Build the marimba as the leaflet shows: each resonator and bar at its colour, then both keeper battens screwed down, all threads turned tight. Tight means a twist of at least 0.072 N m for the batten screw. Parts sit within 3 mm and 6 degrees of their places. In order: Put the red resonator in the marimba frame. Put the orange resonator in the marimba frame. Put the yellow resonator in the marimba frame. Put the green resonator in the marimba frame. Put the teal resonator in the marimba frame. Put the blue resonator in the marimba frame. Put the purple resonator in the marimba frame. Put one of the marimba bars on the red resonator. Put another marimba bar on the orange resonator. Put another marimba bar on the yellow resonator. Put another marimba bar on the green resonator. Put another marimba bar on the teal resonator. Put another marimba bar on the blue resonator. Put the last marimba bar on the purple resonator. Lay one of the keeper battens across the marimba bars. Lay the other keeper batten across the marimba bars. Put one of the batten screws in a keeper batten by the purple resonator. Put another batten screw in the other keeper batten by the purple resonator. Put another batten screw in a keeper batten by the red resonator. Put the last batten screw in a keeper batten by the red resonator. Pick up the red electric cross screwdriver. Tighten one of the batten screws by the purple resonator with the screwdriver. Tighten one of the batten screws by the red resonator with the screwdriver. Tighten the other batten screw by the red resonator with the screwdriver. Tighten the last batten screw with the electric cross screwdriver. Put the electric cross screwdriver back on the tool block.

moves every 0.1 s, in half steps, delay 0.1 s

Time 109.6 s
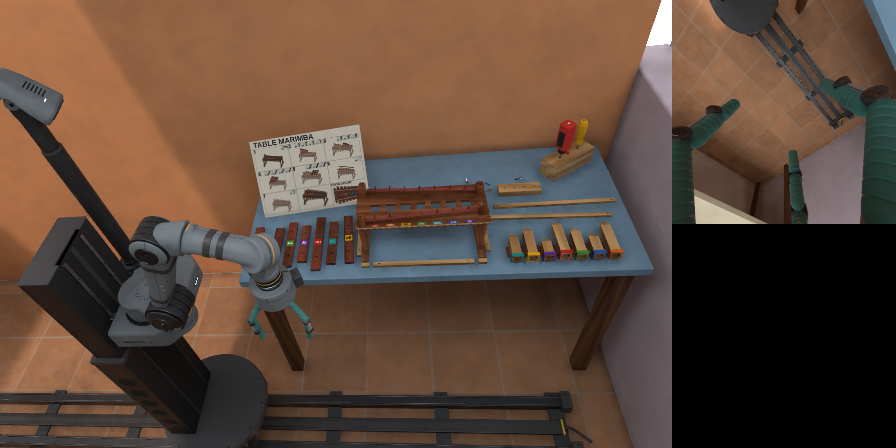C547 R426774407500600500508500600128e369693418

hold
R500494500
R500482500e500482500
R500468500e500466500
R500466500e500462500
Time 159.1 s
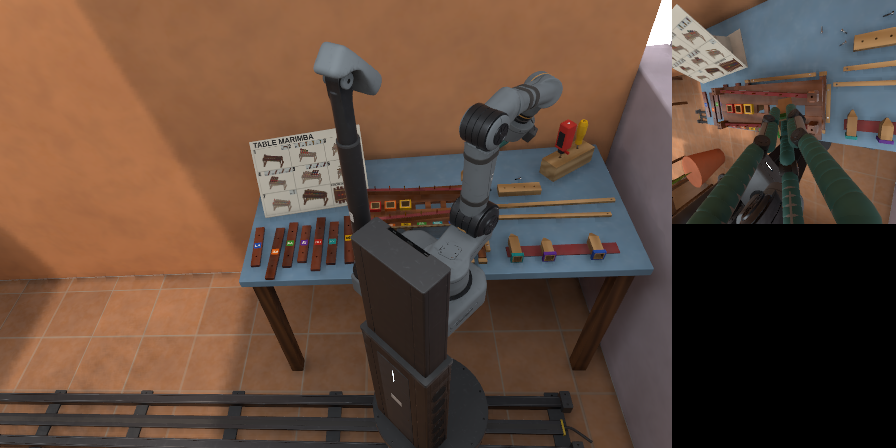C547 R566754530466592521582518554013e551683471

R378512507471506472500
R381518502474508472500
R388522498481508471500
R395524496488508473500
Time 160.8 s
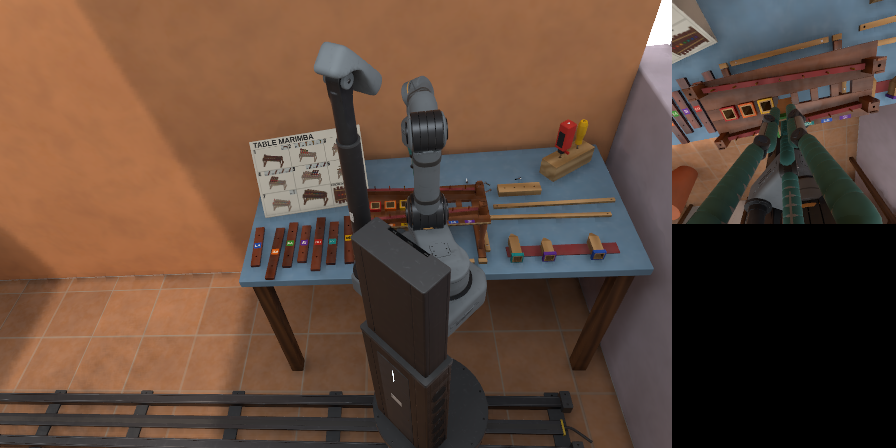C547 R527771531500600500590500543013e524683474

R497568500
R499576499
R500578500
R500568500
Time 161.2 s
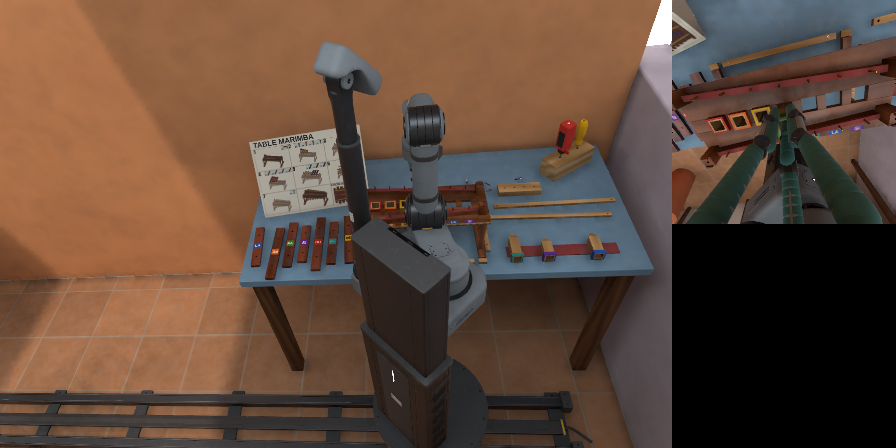C547 R527787531500600500590500543013e524683481

R500552500501500499500
R500536500
R499524499
R500512500
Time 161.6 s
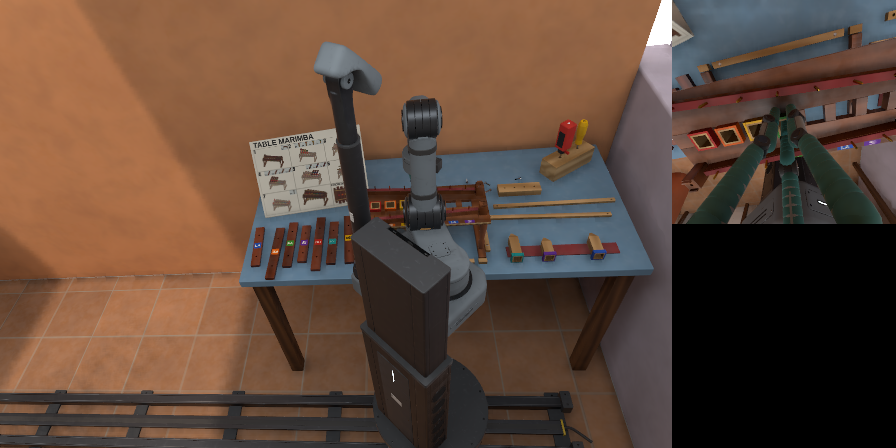C547 R527796531501600500590499543012e523683487

hold
hold
R500502500500500500513
hold
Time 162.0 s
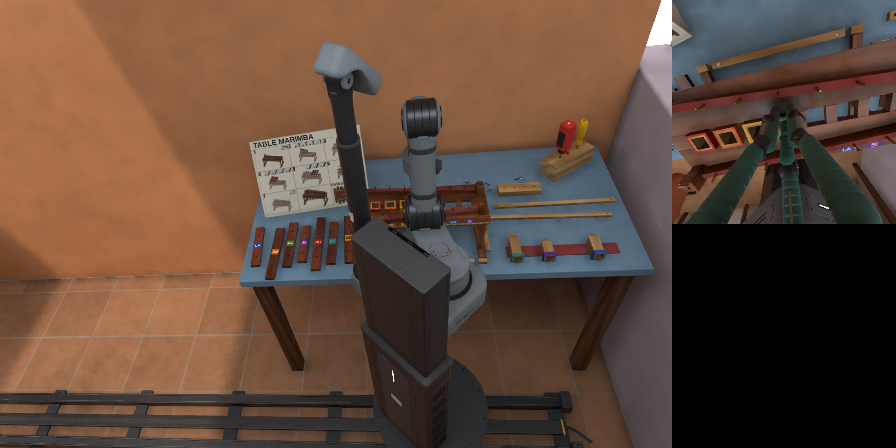C547 R527796531501600500590499543013e523683487

hold
hold
hold
hold
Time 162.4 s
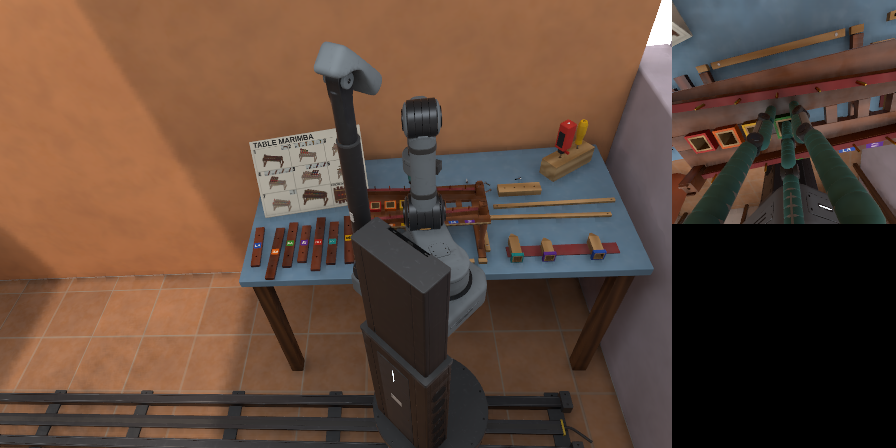C547 R527796531501600500590499543026e523683487

R500498500
R500478500
R504456499499500501500
R526440498500498506500
R554438496501496513500e548498463
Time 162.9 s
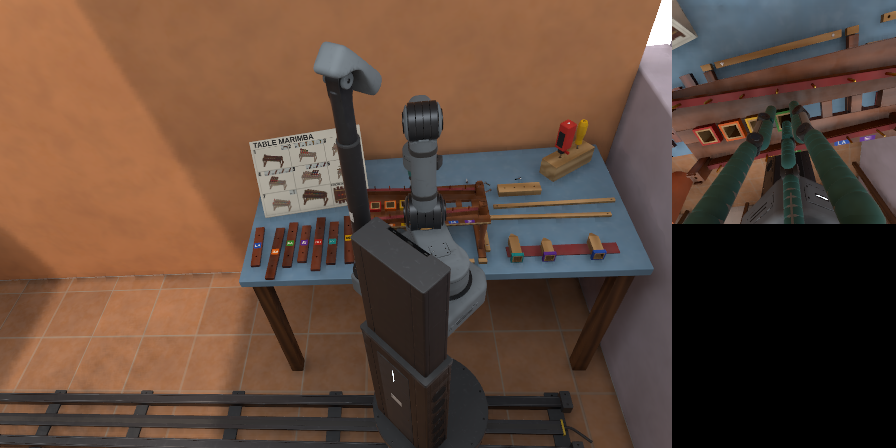C547 R528788531499600501590500544026e525683481

R587450493504492521500
R611468490506490527500
R618478486512490530500
R618480480517490530500
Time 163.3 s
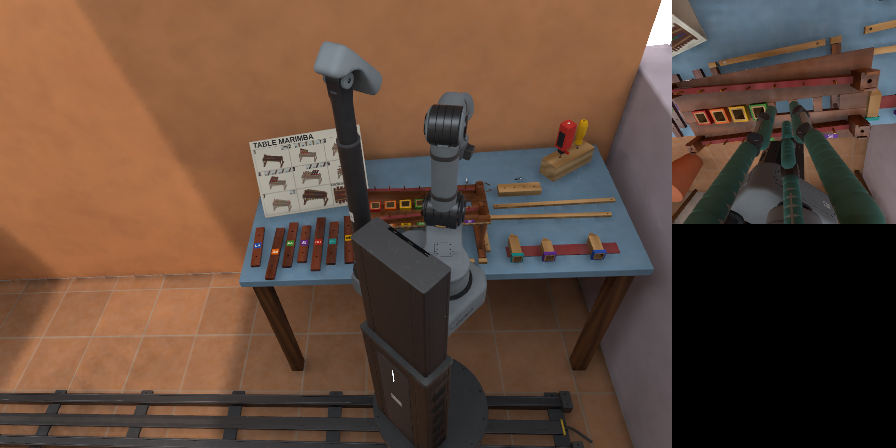C547 R550780528481598506586514550026e541683476

R614486473525492526500
R614492467530492526500
R610504460536492527500
R608516454542496524500
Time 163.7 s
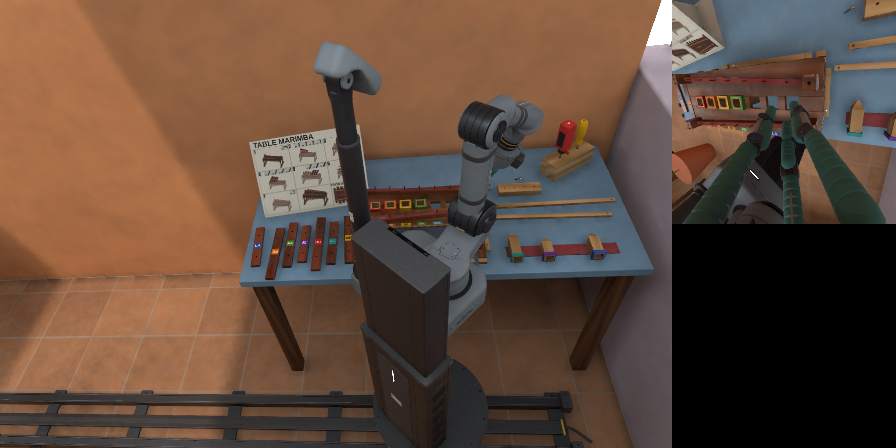C547 R573778521461588525579518559026e563683471

R598530447547498521500
R583542442550500519500
R564554440550504513500
R549564441549508509500
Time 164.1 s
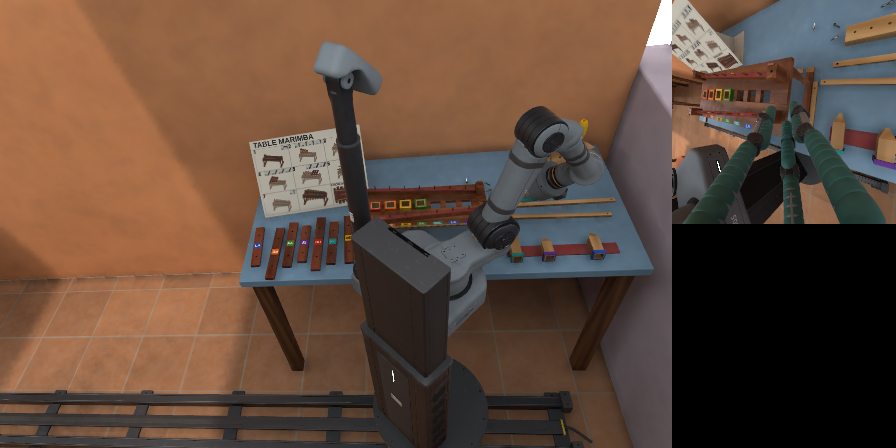C547 R591787509449567555577507563026e595689461

R533566442548510504500
R523564443545514502500
R517562445543516496500
R510562447538518491500
